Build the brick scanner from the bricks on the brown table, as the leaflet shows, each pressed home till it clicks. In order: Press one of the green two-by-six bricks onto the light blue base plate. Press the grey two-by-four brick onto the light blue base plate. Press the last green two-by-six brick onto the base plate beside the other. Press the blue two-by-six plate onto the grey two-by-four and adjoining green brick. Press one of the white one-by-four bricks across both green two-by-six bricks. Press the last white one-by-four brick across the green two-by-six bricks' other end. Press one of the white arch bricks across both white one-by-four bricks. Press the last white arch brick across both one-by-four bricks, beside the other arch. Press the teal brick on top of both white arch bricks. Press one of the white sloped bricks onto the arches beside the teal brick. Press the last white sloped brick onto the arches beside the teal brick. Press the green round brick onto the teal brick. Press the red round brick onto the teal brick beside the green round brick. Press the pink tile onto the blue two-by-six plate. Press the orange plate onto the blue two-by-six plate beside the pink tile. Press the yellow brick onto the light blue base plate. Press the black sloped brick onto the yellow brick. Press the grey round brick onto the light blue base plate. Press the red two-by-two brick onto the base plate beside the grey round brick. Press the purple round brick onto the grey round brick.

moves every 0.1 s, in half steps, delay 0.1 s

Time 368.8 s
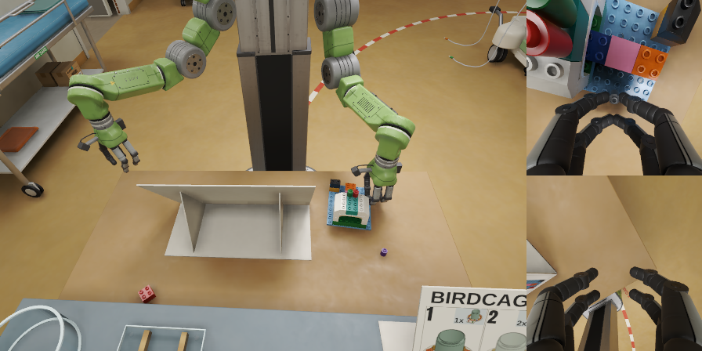C547 R381669432500600500419500558044t519470646i518530646m482530647r482470646e435615486 L575696408499600500494500600010t518512646i518487646m482494645r482504645e554630481

L500506500
hold
Li499519492
L500502503i499519492
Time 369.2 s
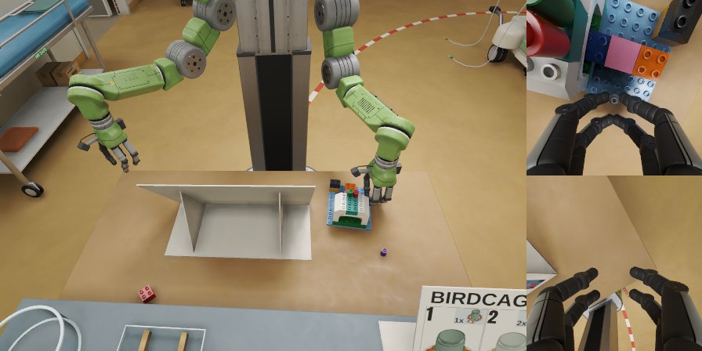C547 R381669432500600500419500558044t519470646i518530646m482530647r482470646e435615487 L575696408499600500494500600010t518512646i518487646m482494645r482504645e554630481

L500500503i499519492
Li499520491
L500500503i499520491
Li499520491
Li499520491
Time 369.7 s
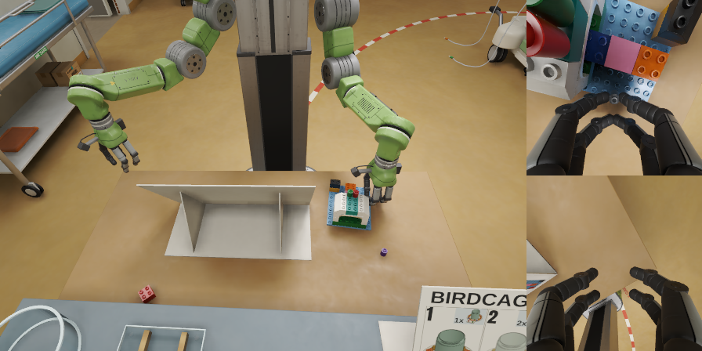C547 R381669432500600500419500558044t519470646i518530646m482530647r482470646e435615486 L575696408499600500494500600010t518512646i518487646m482494645r482504645e554631482

Li499520491
Li499520491
R491504505 L502498501t500493497i499510496m500509496r500491496
R476514512 Lt500501500i500501500m500501500r500499500
R458524521500504500500 Li500499500m500499500r500501500
R442534526500506500500 Lt500501500i500499500m500499500r500501500
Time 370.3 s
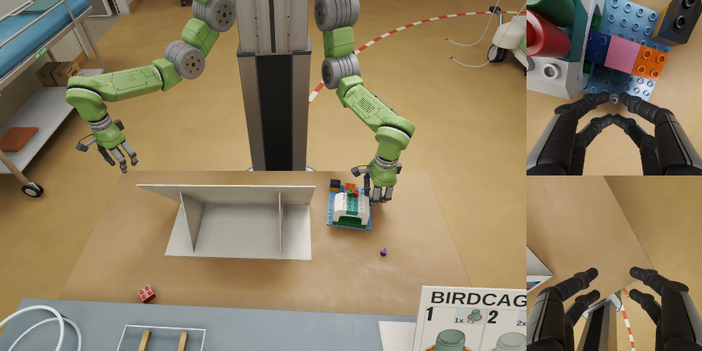C547 R377671433500600500419500558044t519470646i518530646m482530647r482470646e434615486 L575696408499600500494500600012t518514646i518485647m482492646r482505646e554631481

R430544531500506500500 L500498503t500502500i500498500m500498500r500502500
R420548534500508500500 Lt500502500i500498500m500498500r500502500
R423548534499508502500 Lt500508500i500491500m500489500r500513500
R434544530499508502500 L500498500t500506500i500492500m500488500r500514500
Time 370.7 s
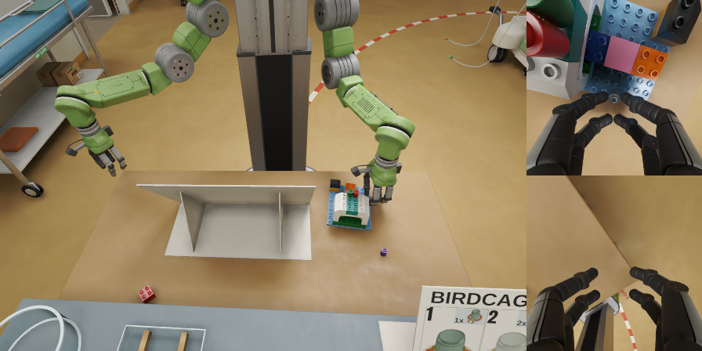C547 R362680440501600500422500563044t519470646i518530646m482530647r482470646e426616484 L575696408499600500494500600018t518516647i518483647m482490646r482508646e554631482

R452538523 Li500496500
R471530515
R488520509 L502498501i500501500
R498508503 L502494501i500501500r500501500
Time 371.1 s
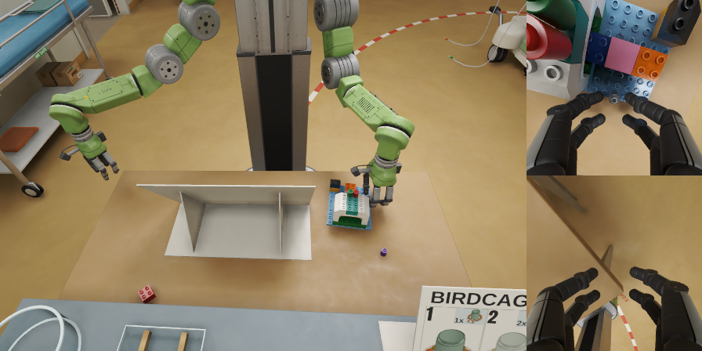C547 R353688443501600500424501565044t519470646i518530646m482530647r482470646e418615483 L575696408499600500494500600029t518522647i518477647m482479646r482521646e554630481

L500482503
R502498501 L500464503
L494442501
L487422500
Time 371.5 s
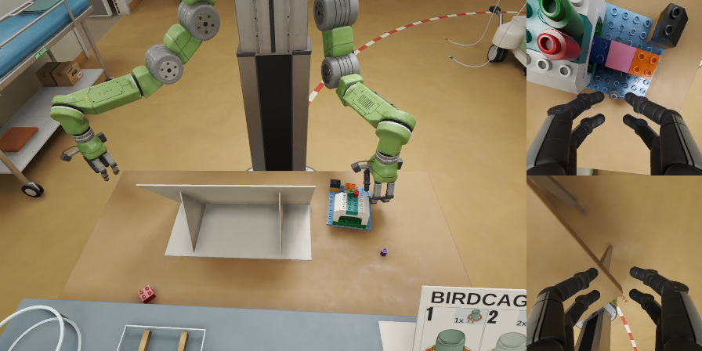C547 R353689443500600500424500565044t519470646i518530646m482530647r482470646e418616483 L575691408499600500494500600028t518522647i518478647m482479646r482521646e554630482

L480406500501500498500
L476394499
L473396499
L473410499500500500500
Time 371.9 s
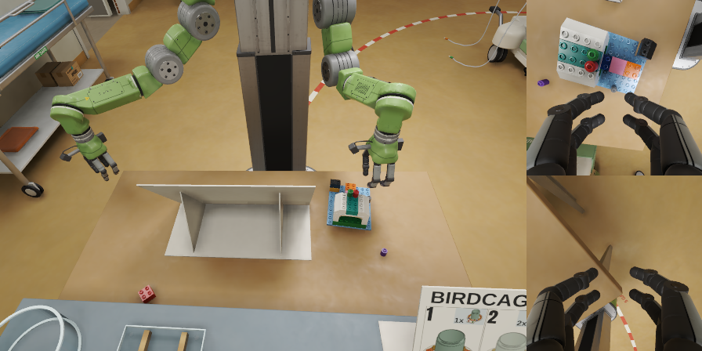C547 R353689443500600500424500565044t519470646i518530646m482530647r482470646e418616483 L570671407500600500494500600028t518522647i518478647m482479646r482521646e553628481

L478434498
L487462500
L492484501
hold
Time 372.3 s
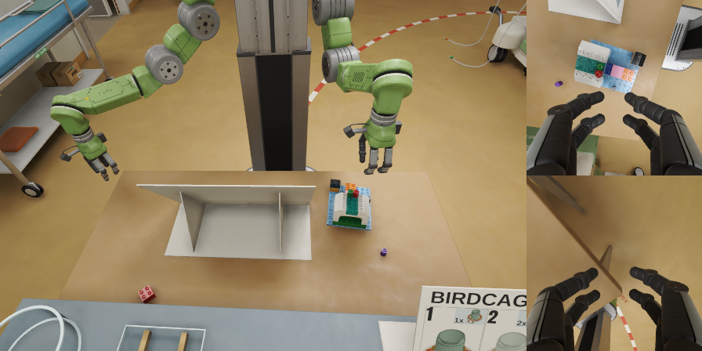C547 R353689443500600500424500565044t519470646i518530646m482530647r482470646e418616483 L566659407500600500494500600028t518522647i518478647m482479646r482521646e553623478

hold
hold
R502494501 L503494502
R502480501e500482500 L503482502e501482498
R502462501e500466500 L502466501e501466498
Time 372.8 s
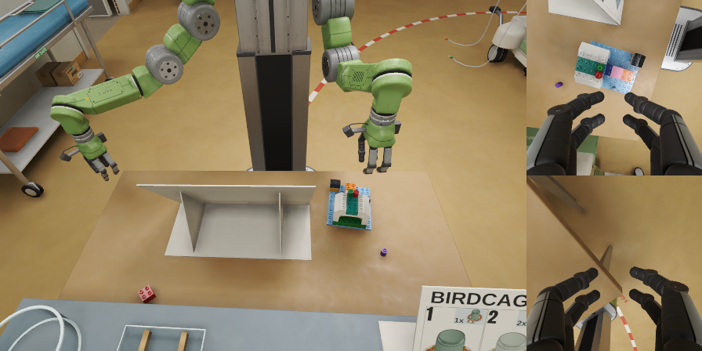C547 R353689443500600500424500565044t519470646i518530646m482530647r482470646e418616483 L565658407500600500494500600028t518522647i518478647m482479646r482521646e553623478

R500450503e500456500 L502450501e500454497
R502448504e500456500 L502448501e500452497
R502452501e500454500 L502454501e501454498
R502466501e498456499 L500468503e500462500
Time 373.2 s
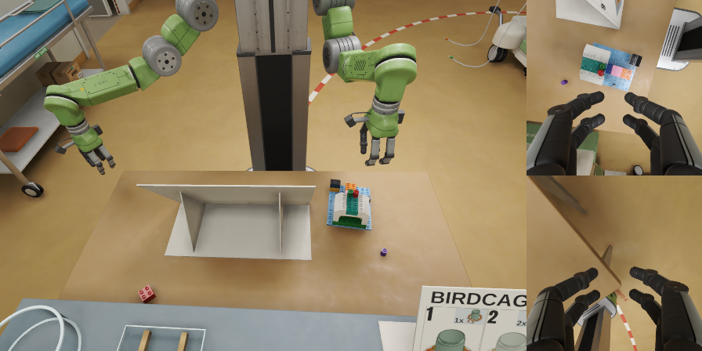C547 R353680444500600500424500564044t519470646i518530646m482530647r482470646e419608483 L565649407500600500494500600028t518522647i518478647m482479646r482521646e553614478

R502484501 L500484503
hold
hold
hold
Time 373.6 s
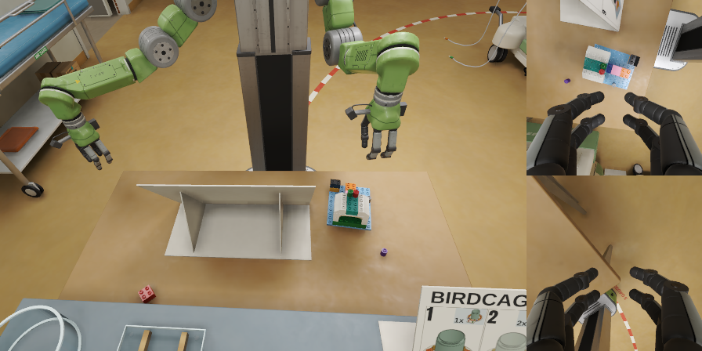C547 R353676444500600500424500565044t519470646i518530646m482530647r482470646e418602483 L565645407500600500494500600028t518522647i518478647m482479646r482521646e553609478

L503498502
B501500501
B505500508
B513500522
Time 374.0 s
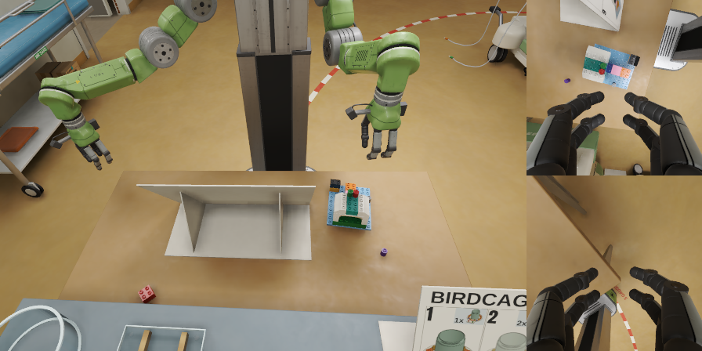C547 R353675443500600500423500564044t519470646i518530646m482530647r482470646e418602483 L566645407500600500494500600028t518522647i518478647m482479646r482521646e553609478

B523501538
B532501552
B538502563
B542502570
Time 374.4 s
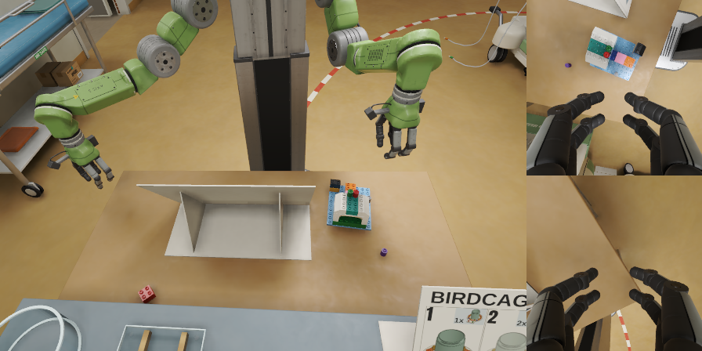C547 R363675416500600499416501555044t519470646i518530646m482530647r482470646e422602466 L578645406500600500482500598028t518522647i518478647m482479646r482521646e557609475

B545503574
B544503573
B541503569
B536502561
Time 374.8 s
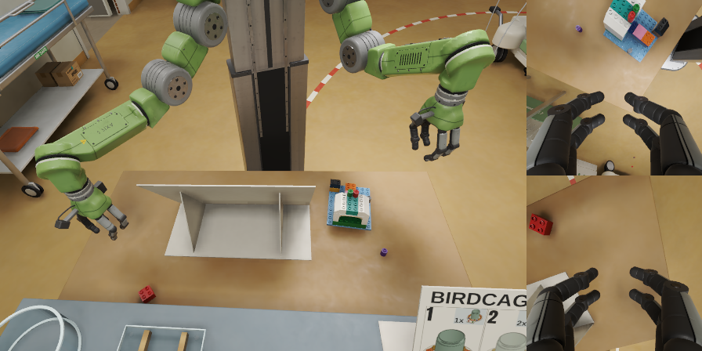C547 R389676370500600500407500536044t519470646i518530646m482530647r482470646e435602433 L601646405500600500461500592028t518522647i518478647m482479646r482521646e565609469

B529501550
B521501536
B512501520
hold
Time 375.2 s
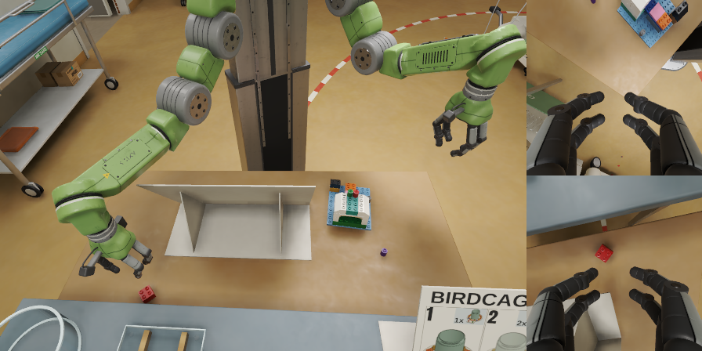C547 R410676345500600500403500523044t519470646i518530646m482530647r482470646e449602411 L616646408500600500450500586028t518522647i518478647m482479646r482521646e572609467

hold
hold
hold
hold
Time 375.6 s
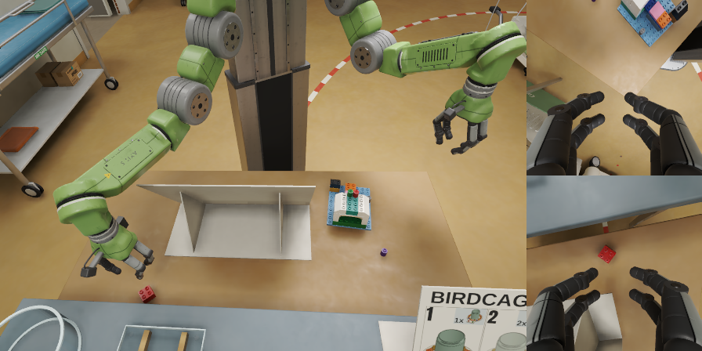C547 R409675346500600500403500523044t519470646i518530646m482530647r482470646e450602410 L615645409500600500449500586028t518522647i518478647m482479646r482521646e572609467

hold
hold
hold
hold
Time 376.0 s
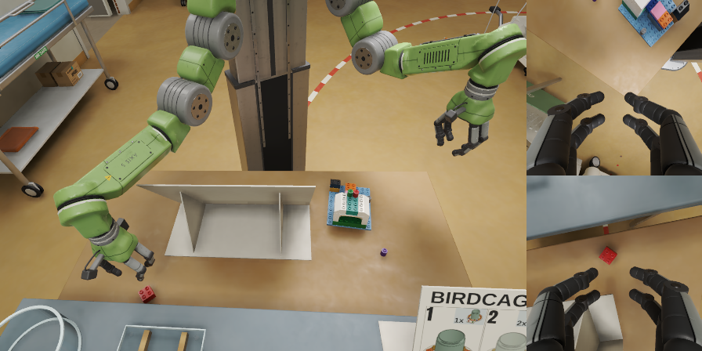C547 R410676344500600500403500523044t519470646i518530646m482530647r482470646e450602410 L616645408500600500449500586028t518522647i518478647m482479646r482521646e573609466

R506508499500516500500t500496500i500504500m500503500r500496500 L511496521
R511520493500534500500t500491500i500509500m500509500r500491500 L523496538e499492514
R517530488500552500500 L536496558
R518534486499564502500 L546494571
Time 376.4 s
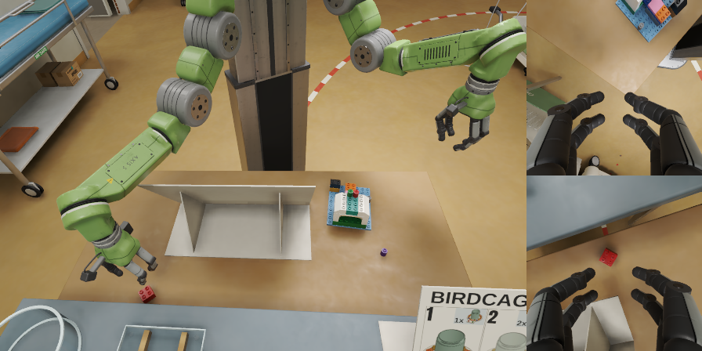C547 R411678344500600500408500538056t519464646i518535646m482535647r482465646e450603409 L619645413500600500449500586028t518522647i518478647m482479646r482521646e572609468

R519536489499566502500 L553494585
R515532491499560502500 L557494590
R511530496500542500500 L550496582
R508528496498524499500 L541500568
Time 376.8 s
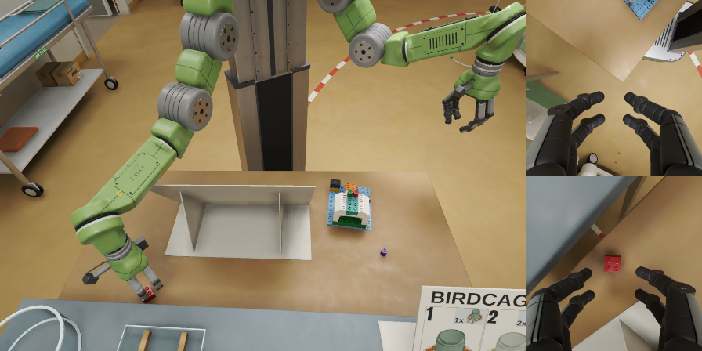C547 R414686341500600500433499574062t519461646i518539646m482539647r482461646e451604406 L630644430500600499449500586028t518522647i518478647m482479646r482521646e571607473

R504518498 L527508547
R502506501499502502500 L516514528
L510510513
hold
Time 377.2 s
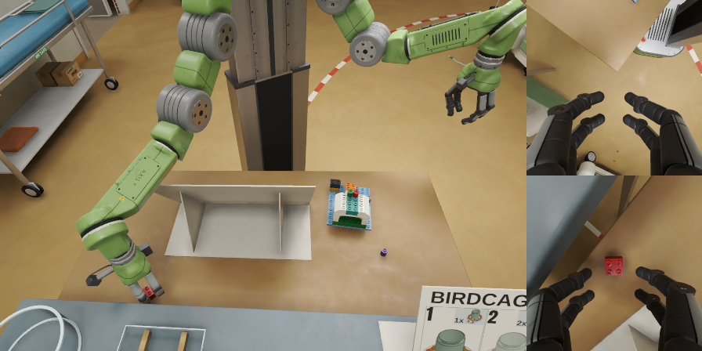C547 R415689341500600500438500579062t519461646i518539646m482539647r482461646e451604405 L635645439500600500449500586028t518522647i518478647m482479646r482521646e572607475

L500500503
hold
hold
hold
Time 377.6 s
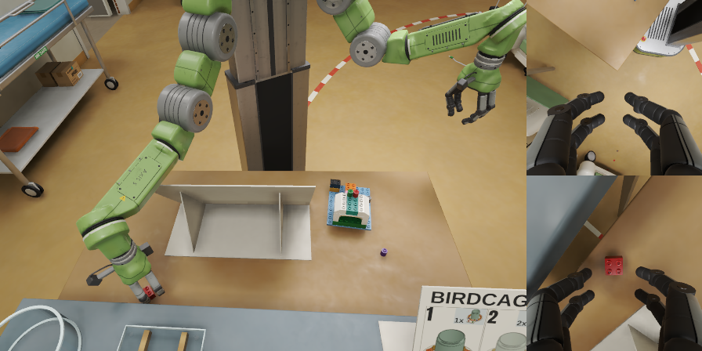C547 R415689341500600500438500579062t519461646i518539646m482539647r482461646e451604406 L635646439500600500449500586028t518522647i518478647m482479646r482521646e572608475

R499518502t500505500i500495500m500495500r500505500
R499538502
R499542502t500505500i500495500m500495500r500505500
R499530502t500504500i500495500m500495500r500505500
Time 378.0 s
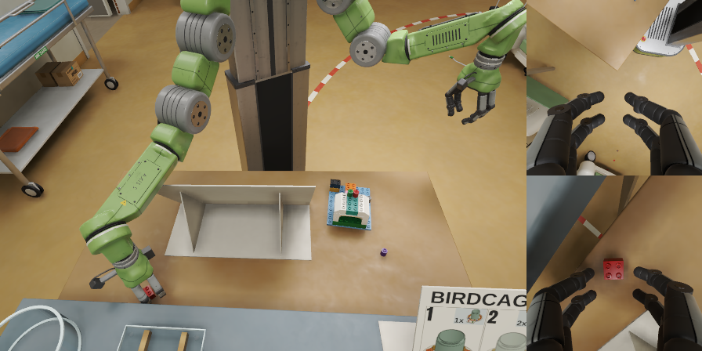C547 R415694341500600500438500579054t519465646i518535646m482535647r482465646e450604404 L635646439500600500449500586028t518522647i518478647m482479646r482521646e572608475

R500514503t500504500i500495500m500495500r500505500
R502504504t500504500i500495500m500495500r500505500
Rt500504500i500495500m500495500r500504500
Rt500504500i500495500m500495500r500505500
